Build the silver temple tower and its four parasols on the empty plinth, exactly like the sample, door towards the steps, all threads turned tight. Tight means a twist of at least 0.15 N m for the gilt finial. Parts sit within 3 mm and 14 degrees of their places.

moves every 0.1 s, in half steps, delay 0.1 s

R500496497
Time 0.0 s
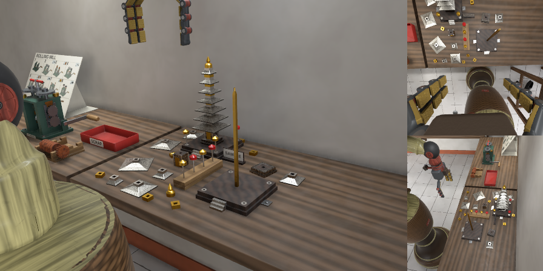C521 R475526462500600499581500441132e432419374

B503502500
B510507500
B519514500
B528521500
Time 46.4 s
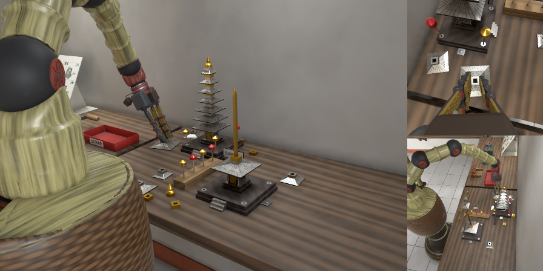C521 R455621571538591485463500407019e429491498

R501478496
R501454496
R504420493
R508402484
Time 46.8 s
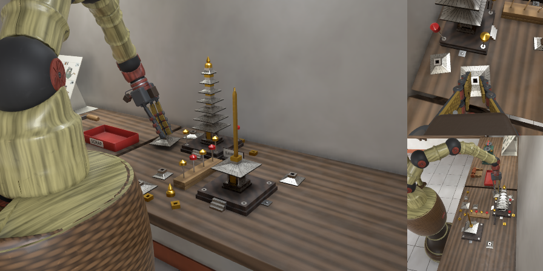C521 R455616571538591485463500407019e429488497

R516394474500502500500
R522398464498504499500
R528402453498506499500
R534406445498508499500
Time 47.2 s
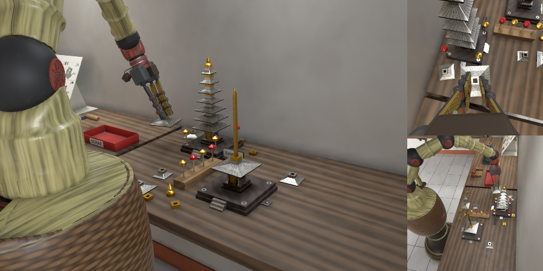C521 R458595566538591486462501407019e430473489

R541410438497508500500
R543414432497508500500
R545416429498508499500
R544416430498508499500
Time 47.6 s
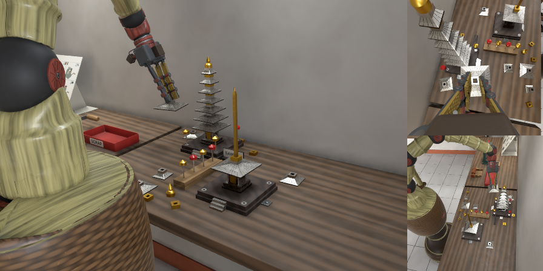C521 R467575551537591483457501410019e434454473

R544416430498508499500
R544418430498508499500
R545418429498508499500
R545416429497508500500
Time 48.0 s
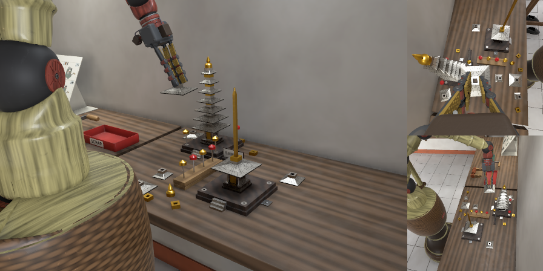C521 R475561539537591482453501412019e437445463

R545416429497508500500
R545420426498508499500
R546424424500508500500
R549428421500508500500
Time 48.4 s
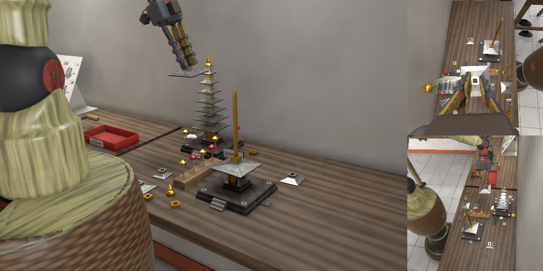C521 R485545525536591480449501414019e438435448

R553436417498508499500
R555444413498506499500
R558454410497506500500
R559462406497506500500
